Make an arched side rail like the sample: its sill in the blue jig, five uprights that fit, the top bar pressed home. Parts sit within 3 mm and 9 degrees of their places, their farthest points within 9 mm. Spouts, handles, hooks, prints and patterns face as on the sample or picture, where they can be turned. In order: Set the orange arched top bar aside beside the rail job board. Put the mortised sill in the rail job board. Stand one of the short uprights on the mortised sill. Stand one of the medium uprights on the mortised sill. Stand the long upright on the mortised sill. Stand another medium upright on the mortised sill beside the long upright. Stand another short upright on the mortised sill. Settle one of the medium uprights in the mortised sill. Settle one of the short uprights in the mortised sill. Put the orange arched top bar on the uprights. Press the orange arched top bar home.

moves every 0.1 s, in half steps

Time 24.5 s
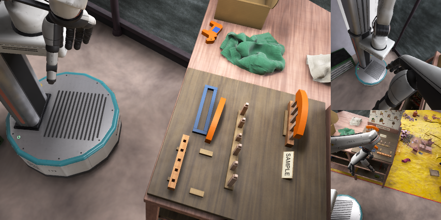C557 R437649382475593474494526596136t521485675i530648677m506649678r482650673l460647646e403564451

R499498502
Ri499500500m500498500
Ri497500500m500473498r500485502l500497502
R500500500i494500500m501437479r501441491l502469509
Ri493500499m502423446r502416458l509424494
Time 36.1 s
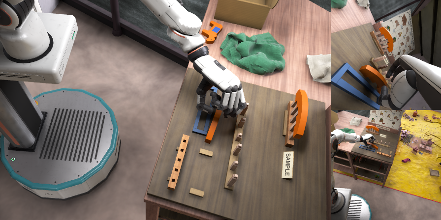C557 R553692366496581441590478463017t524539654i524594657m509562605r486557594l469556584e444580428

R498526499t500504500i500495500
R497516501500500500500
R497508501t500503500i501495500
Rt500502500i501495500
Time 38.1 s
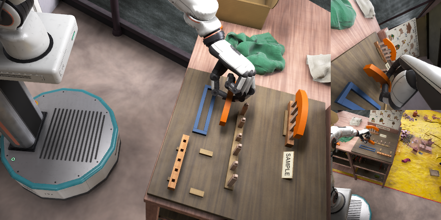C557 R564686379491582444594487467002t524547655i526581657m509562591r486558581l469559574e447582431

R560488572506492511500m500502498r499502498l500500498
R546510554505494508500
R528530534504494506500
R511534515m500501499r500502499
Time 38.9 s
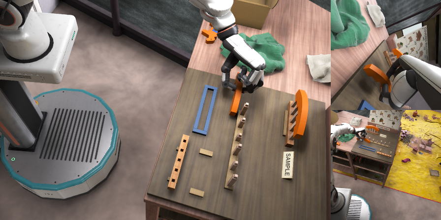C557 R574693390489583446596494471003t524547655i526581657m509564589r486561579l469559572e456590435

hold
R501504498497506497500
R501510496496510494500
R501514498498508495500
R499512497499504497500
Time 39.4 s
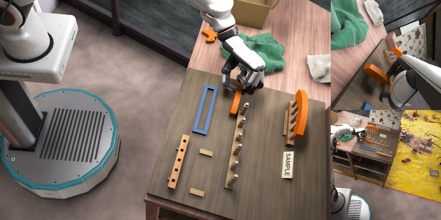C557 R574695389488583445594491466003t524547655i526581657m509564589r486561579l469559572e458592436

R498506499
hold
hold
hold
Rt501505498i501496498
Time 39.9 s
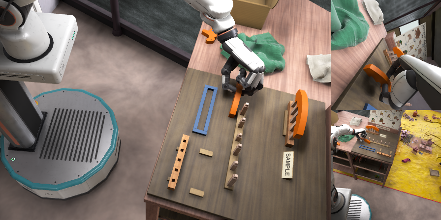C557 R574696389488583445594491466003t524547655i526581657m509564589r486561579l469559572e458593436

Rt501500500i500499500
Rt500499500i500501500
Rt500498500i500501500
Rt500498500i500502500
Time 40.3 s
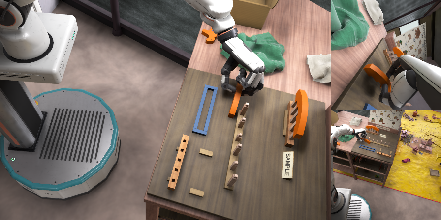C557 R574696389488583445594491466006t524546655i526582657m509564589r486561579l469559572e458593436

R498496499t500497500i500503500
R498488499t499492500i498511499m500498506r500498505l501498505
R496478499m500497510
R495464496t500497500m500497511r500497509l501498508
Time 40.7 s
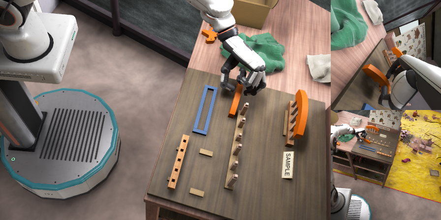C557 R574694389488583445594490466016t524539655i524592657m509562595r486559583l469557576e457592436

R492454493t501502500i500501500m500500509r500499506l501499506
R481458478498498499500t501501500i500501500m500501506r500500505l500500504
R464468459m500501504r500500503l500500502
R448484440497498501500t500499500r500500503l500500502
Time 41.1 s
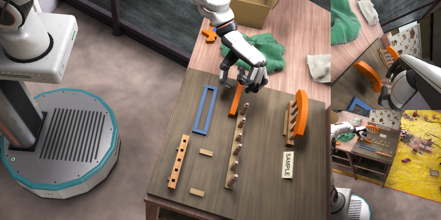C557 R570685384489582444594490467017t524539655i524594657m509562604r486558590l469556582e452586434

R438494427
R434504421499498502500r500499502l501500502
R433504419497498501500r500499502l501499501
R431506418497498501500l501499501
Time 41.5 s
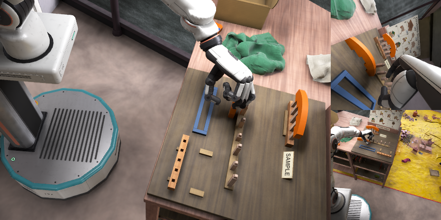C557 R556686368490581442595490469018t524539655i524595657m509562605r486557593l470556584e443580428

R432504420497498501500
R432504420497498501500
R432506420497498501500
R432506420497498501500
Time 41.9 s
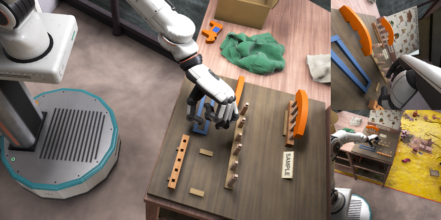C557 R542687350490580441595490471018t524539655i524595657m509562605r486557594l470555585e436575422

R434504421496498500500
R435506424
R437506429497498501500
R449506442
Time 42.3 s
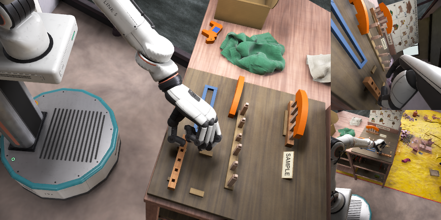C557 R528688334491579439596490473018t524539655i524595657m509562605r486557594l470555585e430573417

R463508458
R479510477498500499500
R488510491
R494506498
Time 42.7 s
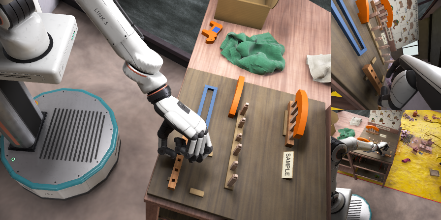C557 R523691328492579439596490474018t524539655i524595657m509562605r486557594l470555585e428573414

hold
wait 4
R499498502
hold
hold
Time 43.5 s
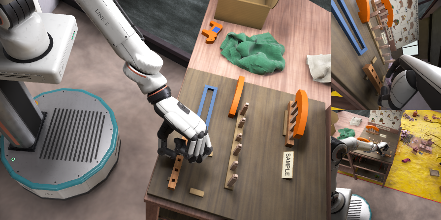C557 R523691327491578438596490474018t524539655i524595657m509562605r486557594l470555585e429574414

hold
R495504502
R492512503499500502500
R493522502
R497528501t500503500i500497500
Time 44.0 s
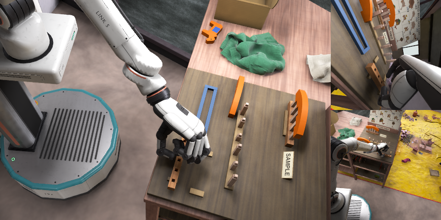C557 R522694328491578438596491474018t524539655i524595657m509562605r486557594l470555585e430574413

R497526501498500499500t500505500i500495500
R499518502
R499506502t500503500i501495500
Ri501495500
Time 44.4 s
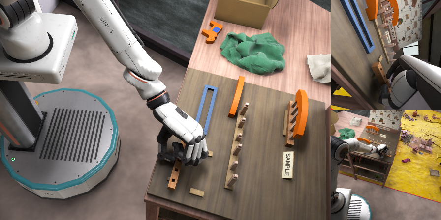C557 R522698328491578438596491474011t524543655i525590657m509562605r486557594l470555585e432576412

R497498501t500501500i501495500
Rt500502500i500495500
Rt500503500i500495500
Rt500504500i501495500
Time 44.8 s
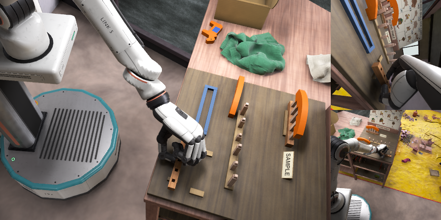C557 R522699328491578438596491474006t524545655i525584657m509562605r486557594l470555585e432576412

Rt500500499i500499499
Rt500502498i500497497m500500498r500500498l500501498
R497496501t501504497i501495496m500500495r500500496l501500496
R497488501i501496498r500500496l501501496
